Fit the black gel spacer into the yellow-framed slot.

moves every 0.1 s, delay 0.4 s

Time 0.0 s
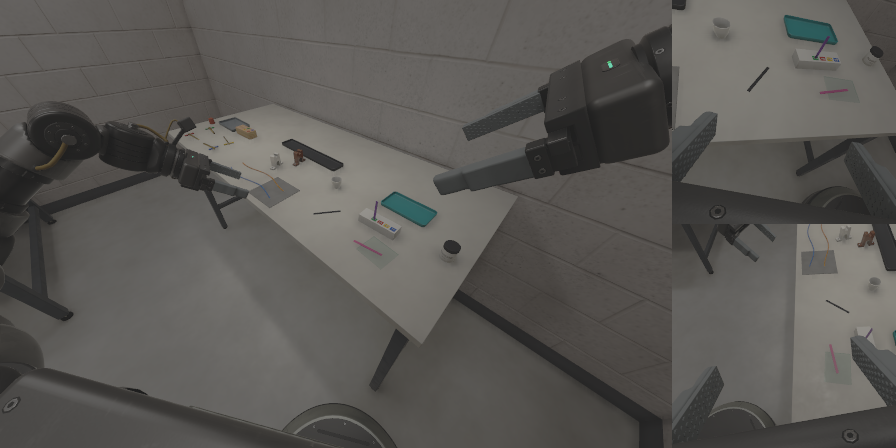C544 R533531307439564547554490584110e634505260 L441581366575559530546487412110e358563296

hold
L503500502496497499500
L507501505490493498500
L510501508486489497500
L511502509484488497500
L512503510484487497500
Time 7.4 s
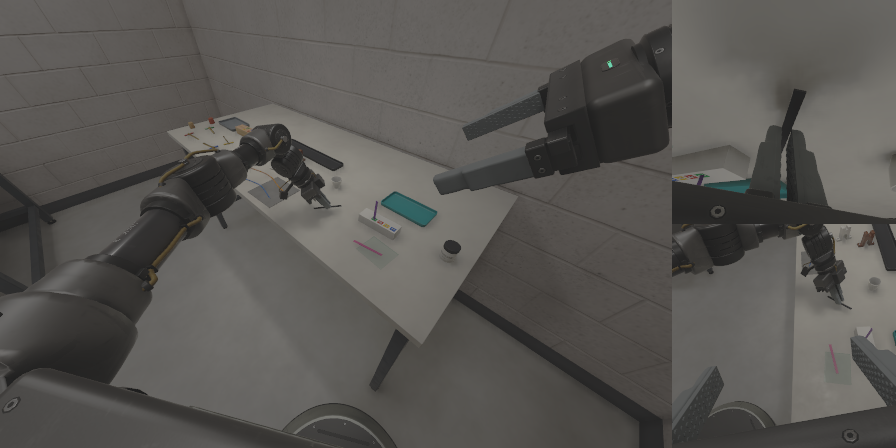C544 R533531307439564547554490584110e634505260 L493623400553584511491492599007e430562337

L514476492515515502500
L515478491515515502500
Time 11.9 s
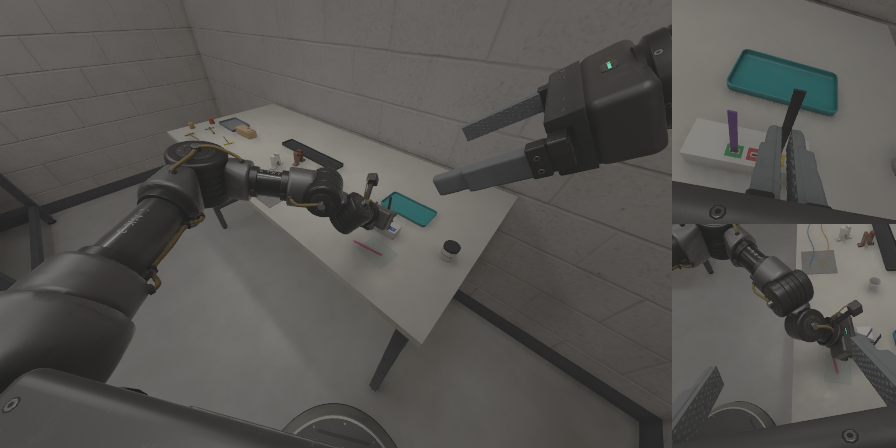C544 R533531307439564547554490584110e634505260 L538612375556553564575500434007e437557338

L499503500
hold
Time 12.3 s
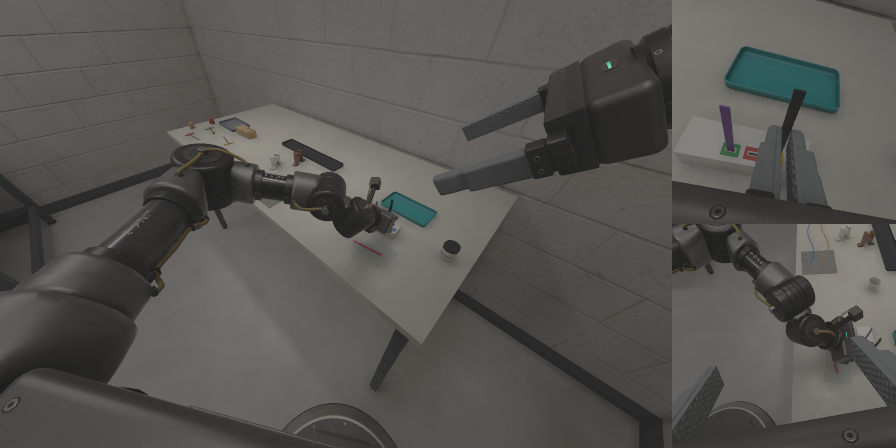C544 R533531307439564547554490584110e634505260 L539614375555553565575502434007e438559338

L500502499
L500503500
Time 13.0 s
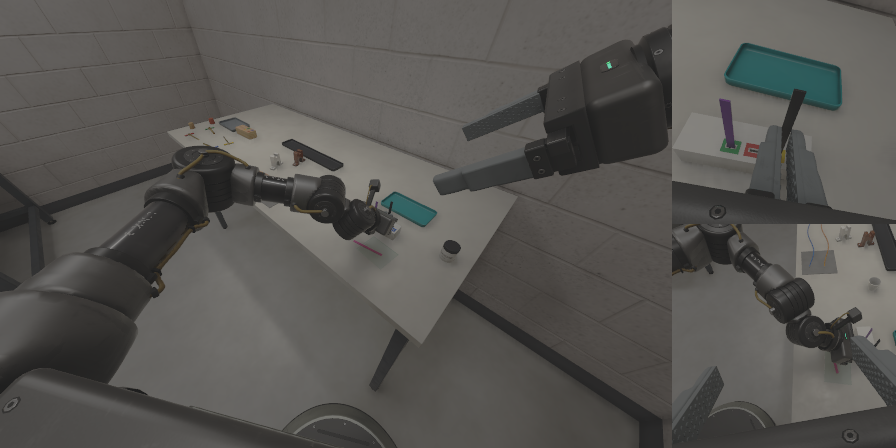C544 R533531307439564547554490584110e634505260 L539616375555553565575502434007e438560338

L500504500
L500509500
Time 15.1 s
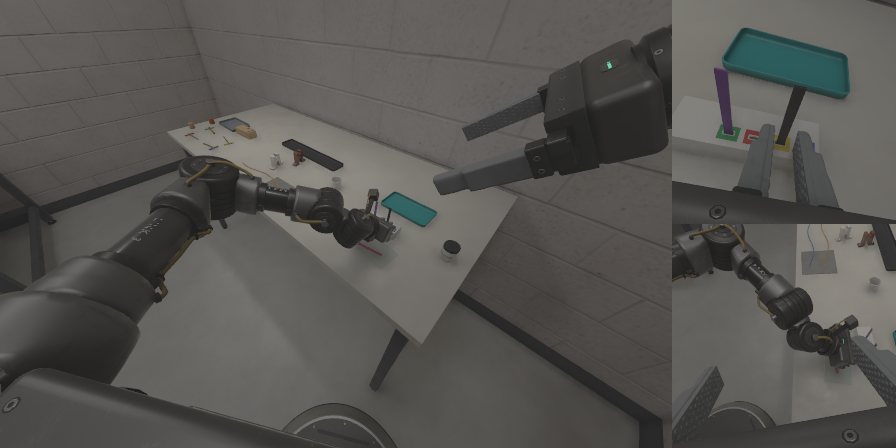C544 R533531307439564547554490584110e634505260 L539622374555553564575502434018e438564338

L483474481e488480502
L484473482500500500516e490476500
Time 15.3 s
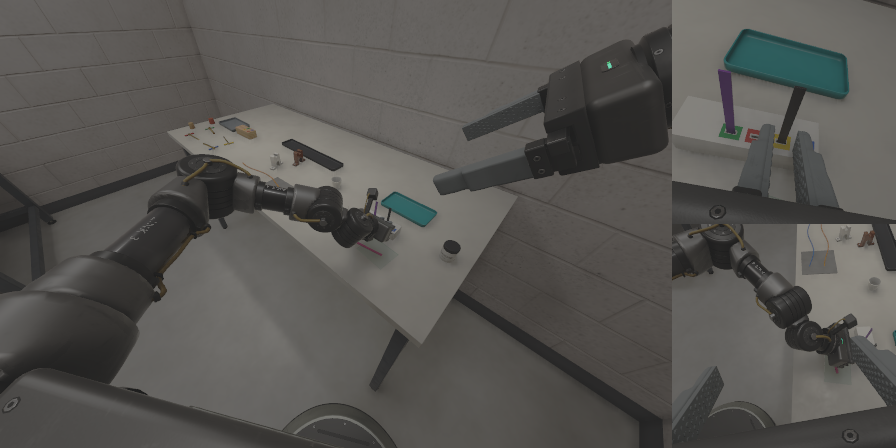C544 R533531307439564547554490584110e634505260 L538620373556553564575501434018e437562338

L487477485e492481499
L491484489e495487499
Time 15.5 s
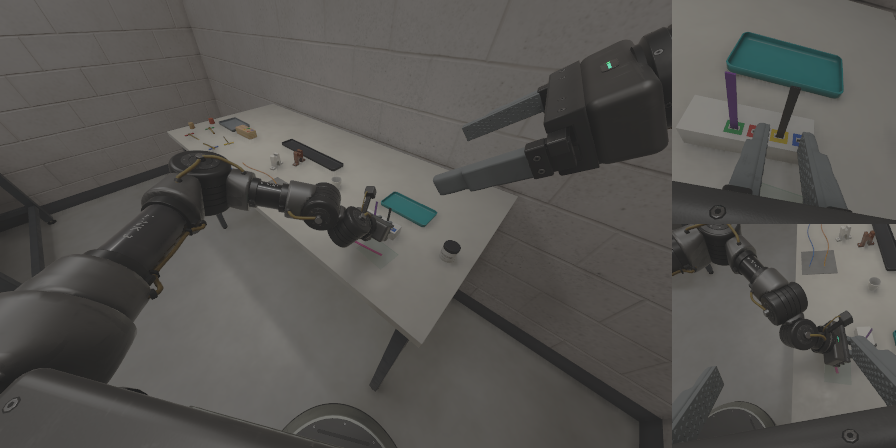C544 R533531307439564547554490584110e634505260 L535616370555553564575502434040e434560338

Le499492500
L499498499
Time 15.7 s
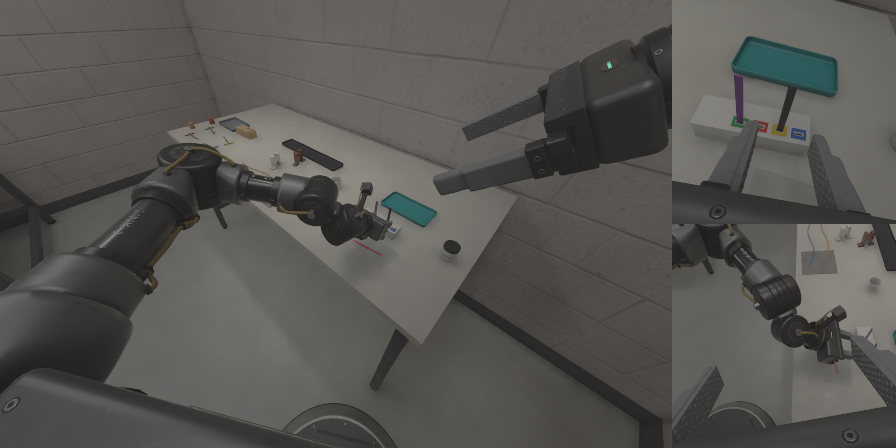C544 R533531307439564547554490584110e634505260 L532610366555553564575502434056e432555338

hold
hold
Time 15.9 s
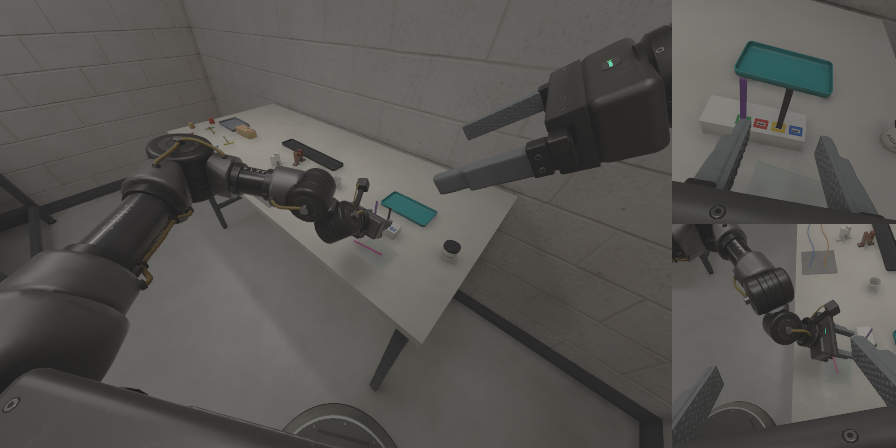C544 R533531307439564547554489584110e634505260 L530607363556553564575501434056e431553338

hold
hold
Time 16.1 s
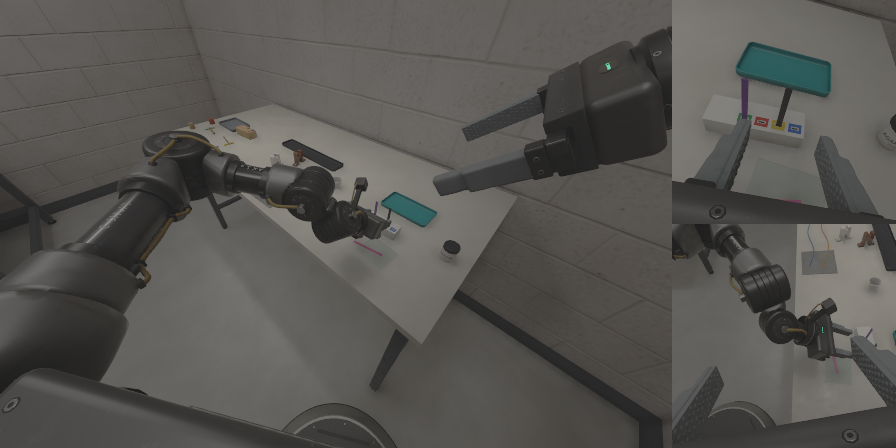C544 R533531307439564547554490584110e634505260 L530606363556553564575502434056e431552338

hold
hold
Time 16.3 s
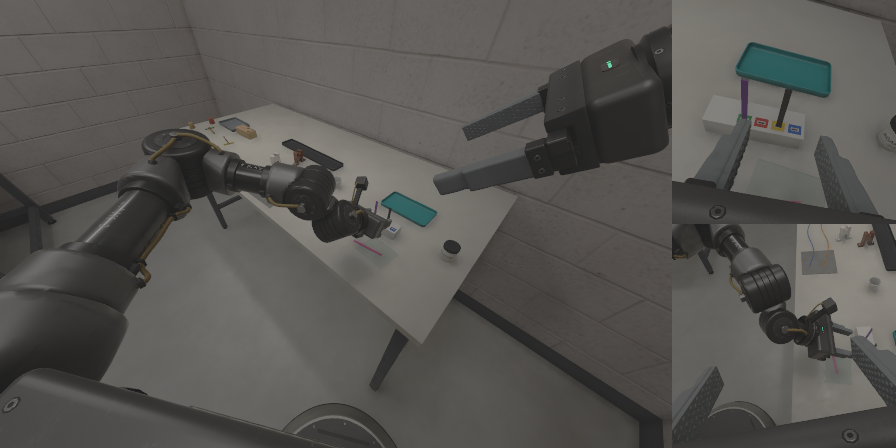C544 R533531307439564547554490584110e634505260 L530606363555553564575502434056e431551338

hold
hold
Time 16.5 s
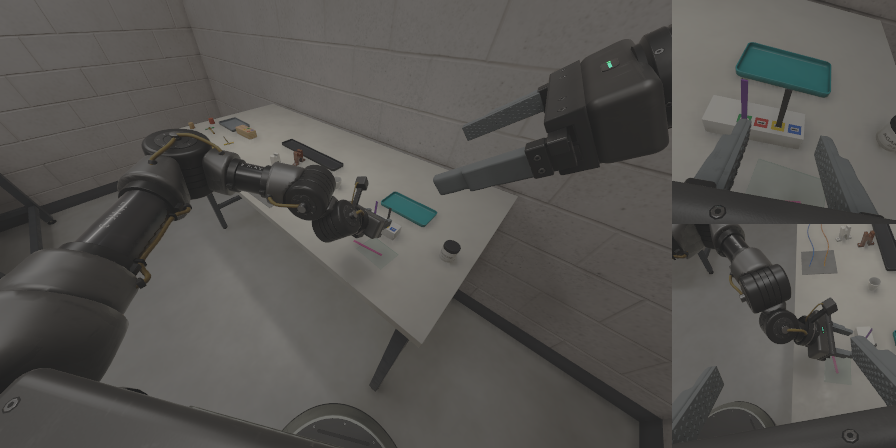C544 R533531307439564547554490584110e634505260 L530606363555553564575502434056e431551338

hold
hold
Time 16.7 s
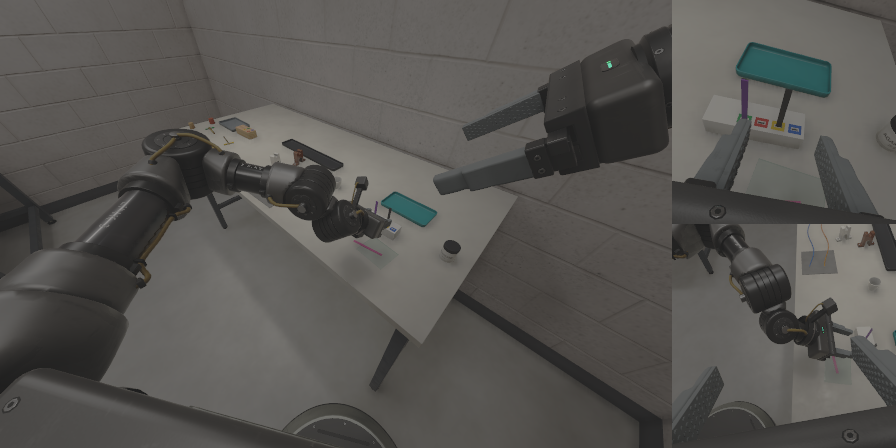C544 R533531307439564547554490584110e634505260 L530606363555553564575502434056e431551338

hold
hold
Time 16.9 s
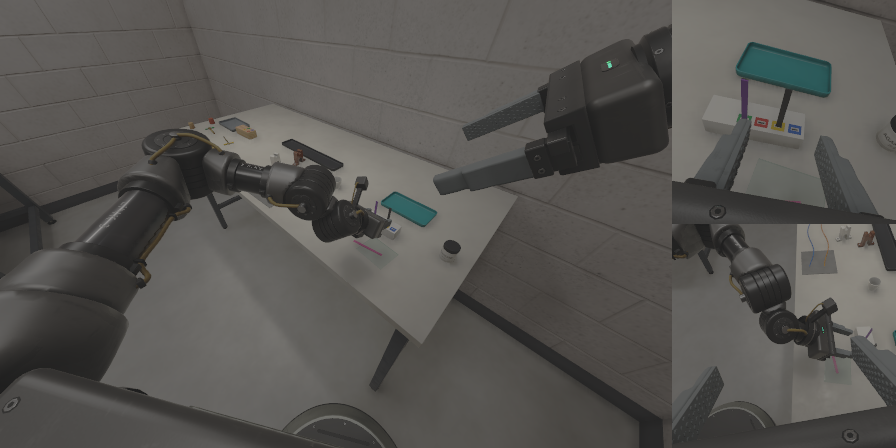C544 R533531307439564547554490584110e634505260 L530606363555553564575502434056e431551338

done
